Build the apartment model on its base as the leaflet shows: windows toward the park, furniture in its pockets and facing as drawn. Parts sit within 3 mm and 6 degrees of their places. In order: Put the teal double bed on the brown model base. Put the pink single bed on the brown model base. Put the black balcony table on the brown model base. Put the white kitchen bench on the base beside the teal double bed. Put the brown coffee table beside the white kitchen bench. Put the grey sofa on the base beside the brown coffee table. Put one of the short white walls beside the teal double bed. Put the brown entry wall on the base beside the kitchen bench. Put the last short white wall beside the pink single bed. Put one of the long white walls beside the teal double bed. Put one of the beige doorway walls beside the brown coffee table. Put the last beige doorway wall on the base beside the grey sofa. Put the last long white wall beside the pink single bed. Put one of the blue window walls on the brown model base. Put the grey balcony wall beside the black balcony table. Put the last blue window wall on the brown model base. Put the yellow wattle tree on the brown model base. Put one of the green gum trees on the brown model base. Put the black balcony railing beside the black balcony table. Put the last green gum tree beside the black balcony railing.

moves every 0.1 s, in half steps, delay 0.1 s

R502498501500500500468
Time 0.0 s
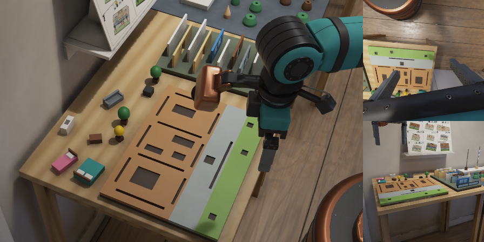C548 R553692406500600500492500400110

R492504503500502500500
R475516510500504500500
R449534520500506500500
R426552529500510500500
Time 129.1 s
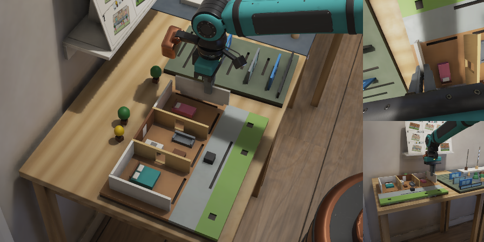C548 R535750496505600497461499408005

R496514502
R493508502
R489504504
R486500504
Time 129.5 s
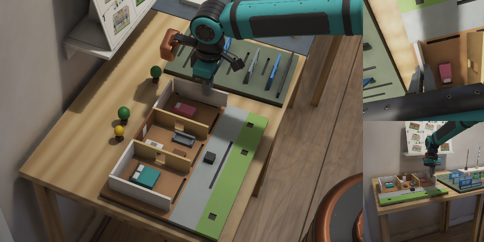C548 R533752497505600498462500408005

R488500505500500500500
R493502502502500504500
R498506499502500507500
R503510497503500508500
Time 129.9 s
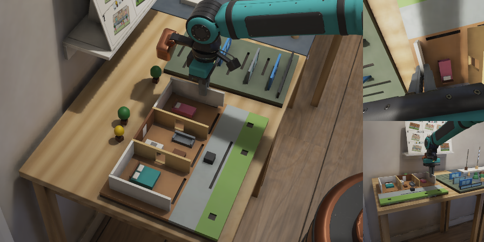C548 R531753498503600499462500408005

R503512497502500507500
R503510497502500504500
hold
hold
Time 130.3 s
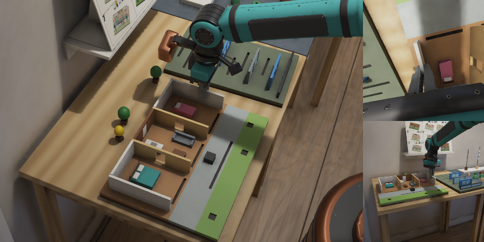C548 R532755498500600500461500408005

hold
R501500498500500500514
R501500498500500500513
hold
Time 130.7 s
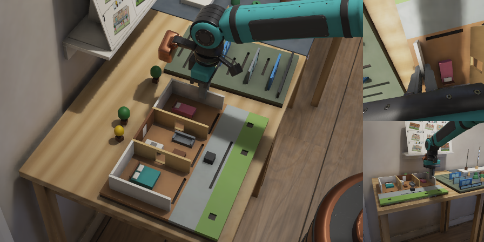C548 R532756497501600500461500408018

hold
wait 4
R501486498
R501466498
R503444505500506500500
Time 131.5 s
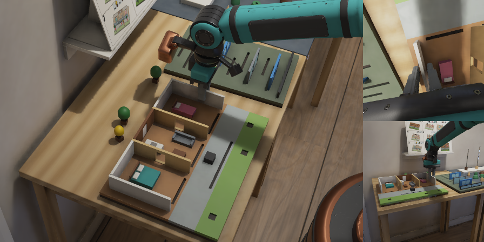C548 R532755497501600500461500408018

R509426518500514500500
R517432538500532500500
R523454562500554500500
R531480581500572500500
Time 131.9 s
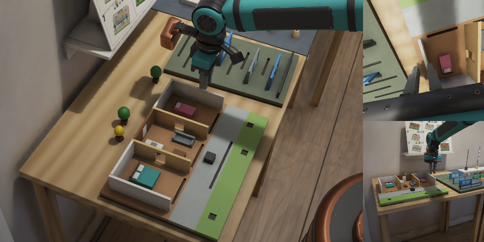C548 R533744501500600500451500413018

R534498592500580500500
R536504594502582501500
R536506594503580500500
R537506592503580500500
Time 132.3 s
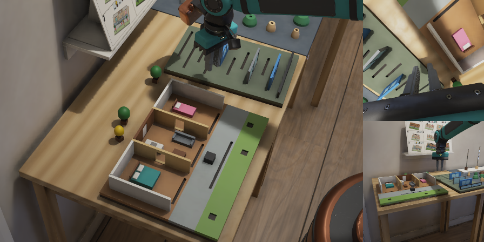C548 R538743517500600499417499444018

R536506594501582498500
R537506595501582498500
R536506594501582498500
R534506590501576498500
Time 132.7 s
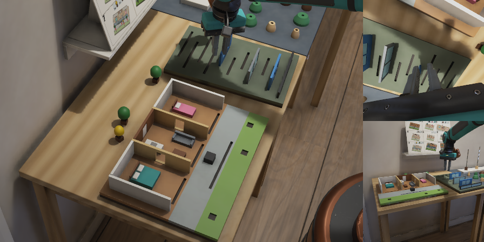C548 R544745533500600499401500489018

R532506580501570498500
R526510565502556501500
R519514545502540501500
R512512526503524500500
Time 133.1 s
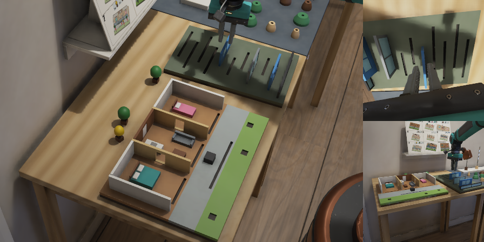C548 R549747546500600500404500528018

R507508511501510498500
hold
R501498498500500500500
hold
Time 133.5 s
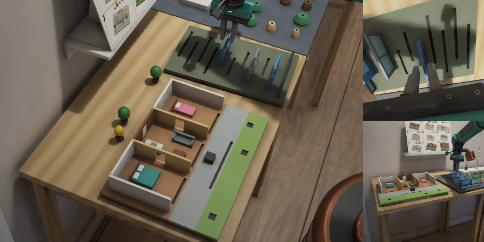C548 R550748549500600500406500535018

hold
R501514498
R501532498
R501542498
R503536497
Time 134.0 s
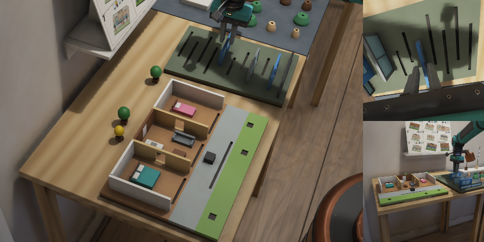C548 R550753549500600500406500535018

R503520497
R503508497
hold
R501498498500500500482
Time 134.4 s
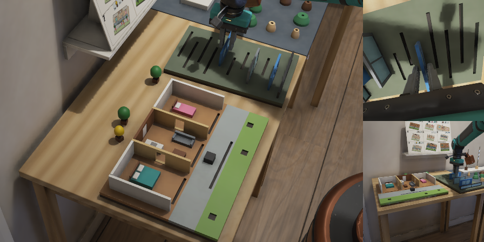C548 R550756549500600500406500535018

hold
hold
hold
R501494498
R501482498
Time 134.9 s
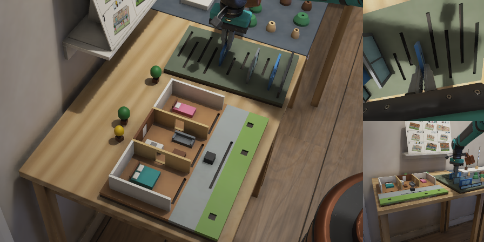C548 R550756549500600500406500535005

R500464497
R500442494
R499430489
R498434480
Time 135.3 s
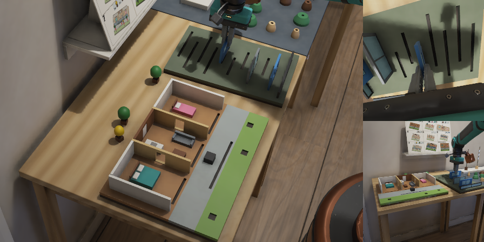C548 R549750548500600500406500535005

R499452473
R498472477501500498500
hold
hold
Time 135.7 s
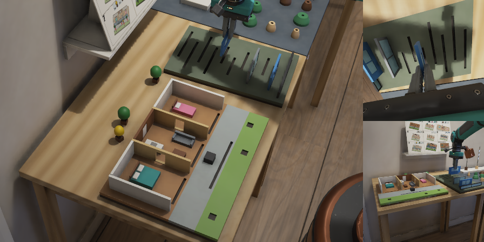C548 R549743545501600500406500535005

hold
R498490477
R495482456502502501500
R488476421503502500500
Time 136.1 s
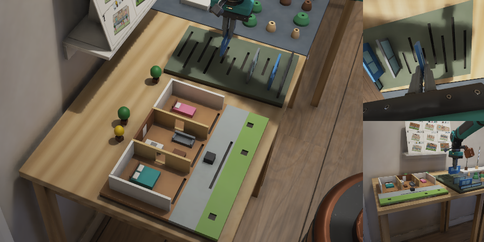C548 R549742543501600500406501535005

R485474398503502500500
R482478379504502498500
R483482372
R481486371503502500500
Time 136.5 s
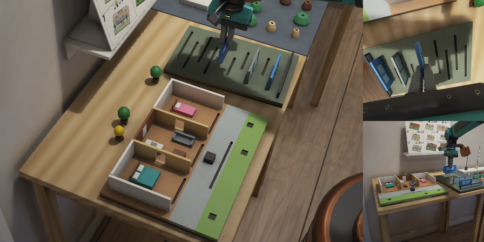C548 R546738527501600503407500536005

R483488369503502500500
R481490371504502498500
R481490371
R481492374501502498500
